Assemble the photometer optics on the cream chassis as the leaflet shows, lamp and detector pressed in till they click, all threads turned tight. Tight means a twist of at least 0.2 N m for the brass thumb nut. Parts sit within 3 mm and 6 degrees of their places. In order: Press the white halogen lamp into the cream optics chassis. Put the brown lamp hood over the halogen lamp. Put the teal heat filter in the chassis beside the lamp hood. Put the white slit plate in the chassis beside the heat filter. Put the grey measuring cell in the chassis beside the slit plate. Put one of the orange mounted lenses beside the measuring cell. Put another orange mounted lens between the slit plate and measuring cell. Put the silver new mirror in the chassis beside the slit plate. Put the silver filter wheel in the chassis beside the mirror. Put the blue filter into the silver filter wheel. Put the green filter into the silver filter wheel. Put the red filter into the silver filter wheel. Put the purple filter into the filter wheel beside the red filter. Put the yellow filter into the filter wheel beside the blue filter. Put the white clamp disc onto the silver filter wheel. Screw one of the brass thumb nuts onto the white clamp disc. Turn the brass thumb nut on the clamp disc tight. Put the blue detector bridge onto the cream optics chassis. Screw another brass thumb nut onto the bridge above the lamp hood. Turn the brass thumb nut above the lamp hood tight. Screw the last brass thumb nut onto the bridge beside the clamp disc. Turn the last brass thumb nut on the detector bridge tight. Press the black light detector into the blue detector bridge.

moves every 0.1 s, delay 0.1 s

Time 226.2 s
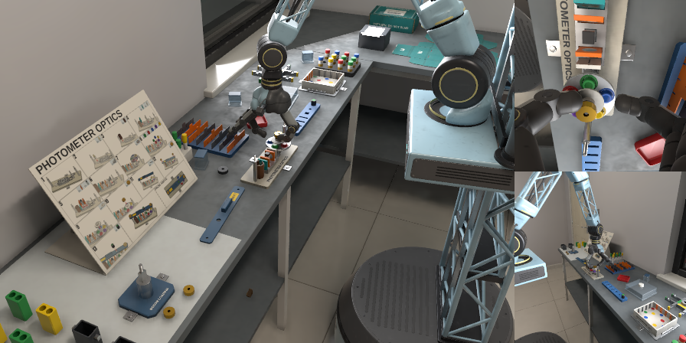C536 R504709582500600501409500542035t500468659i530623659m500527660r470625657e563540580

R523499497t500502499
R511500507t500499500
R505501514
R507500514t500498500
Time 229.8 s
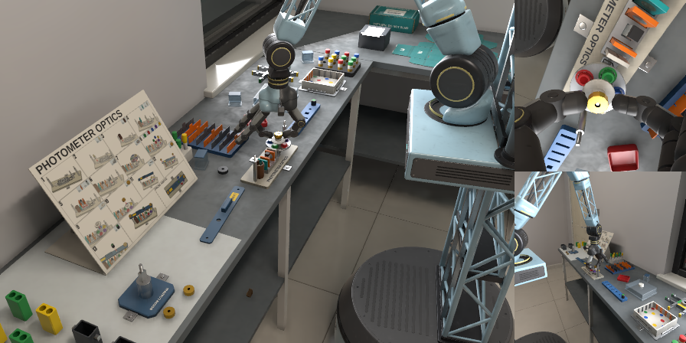C536 R510709584500600501400500499028t500473658i530618663m500524660r470624657e567539586

Rt500502500i500507494m500498500
Rm500495500r500501499
Rt500501500m500495500
Rm500495500
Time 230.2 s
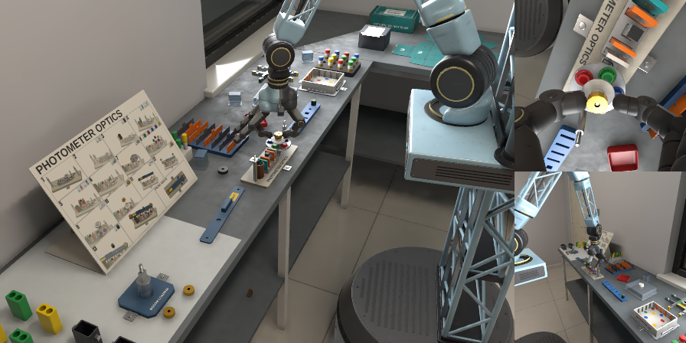C536 R509709584500600501400500499028t500473658i530624658m500524660r470623659e567539586

Rm500495500
Rm500495500
Rm500495500
Rt500508496i500499501m500489494r500500499
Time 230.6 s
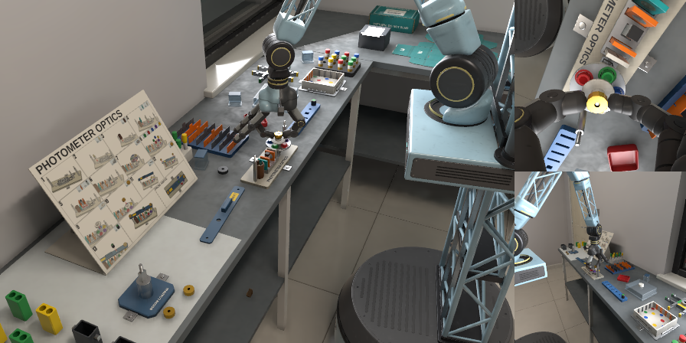C536 R509709584500600501400500499022t500472658i530624657m500518661r470623659e567539586

Rt500516492i500495504m500479486r500497503
Rt500521488i500491507m500471478r500493505
R500499500500501500500t500520489i500492506m500472480r500493506
R500499500500506500500t500521489i500492506m500470480r500492506
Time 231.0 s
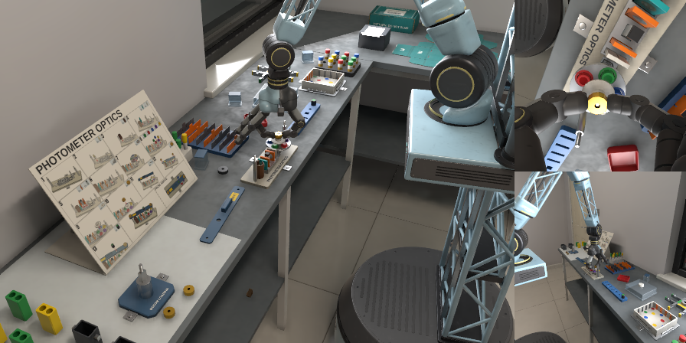C536 R509709584500600501400500499018t500475657i530618663m500516659r470617664e567539586

R500499500500512500500t500520490i500492505r500492505
R500498500500515500500i500492505m500470481r500492505
R500499501500515500500i500492505r500493504
R500499500500515500500i500492505m500470480r500492505
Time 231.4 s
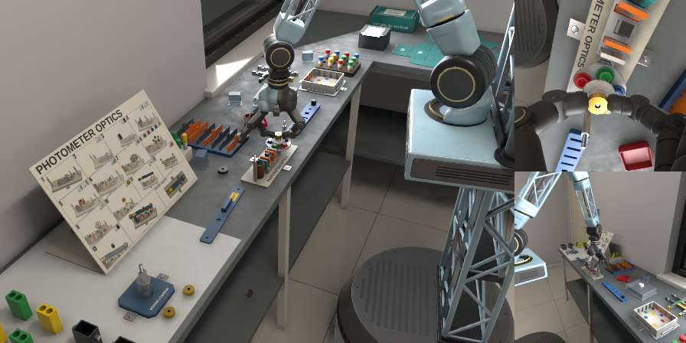C536 R510709584500600501401500516018t500476657i530608669m500517660r470607670e566539584

R500499500500516500500i500492505r500493504
R500499500500516500500i500492504
R500499500500515500500
R500499500500515500500i500496502r500498501
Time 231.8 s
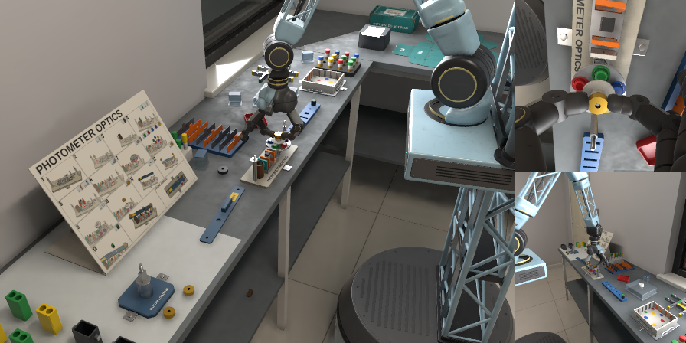C536 R509709584500600500408500538018t500476657i530599675m500517660r470600674e566539581

R500499500500515500500i500497501r500498501
R500499500500515500500
R501499500500515500500t500518490i500497501m500471481r500498501e500499497
R501499500500515500500t500519490
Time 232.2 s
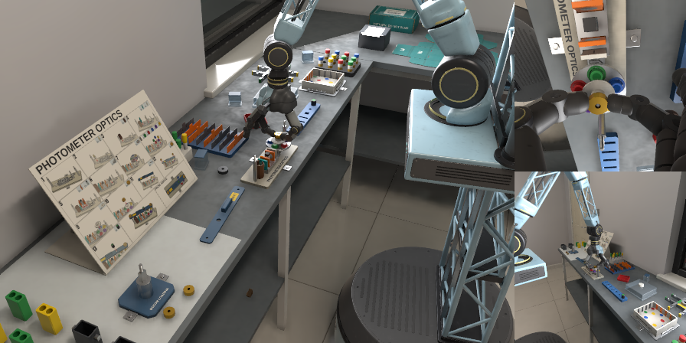C536 R509709584500600500418500558017t500476657i530595676m500517660r470598675e565538579

R501499500500515500500t500520489m500470479
R500499499500515500500i500501500r500499500
R501499499500515500500
R501499499500515500500
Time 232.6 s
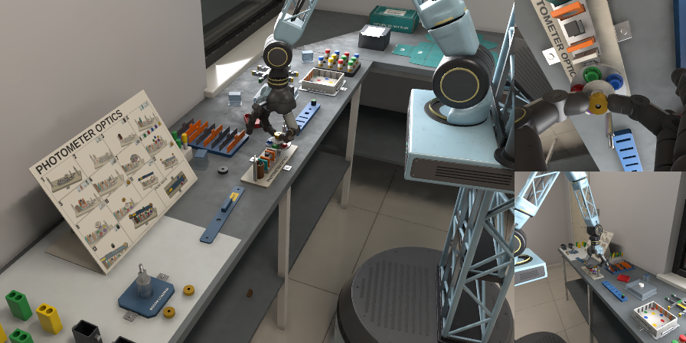C536 R509709584500600500433500574017t500476657i530595676m500517660r470597676e564538577

R501499500500515500500i500499500r500498501
R501499500500515500500
R501499499500515500500
R501499499500515500500
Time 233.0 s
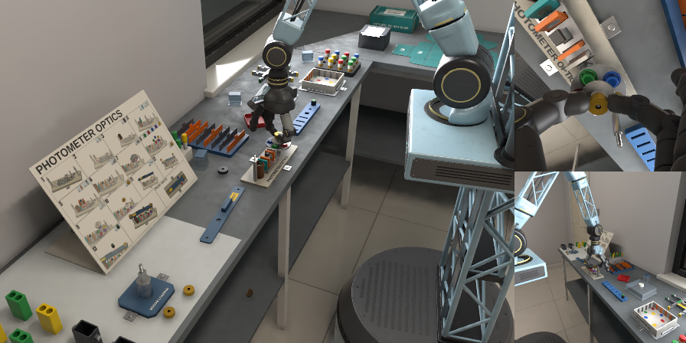C536 R509709584500600500451500587017t500476657i530594676m500517660r470595676e563538575

R501499499500515500500
R502499499500515500500
R502499499500516500500
R502499499500516499500
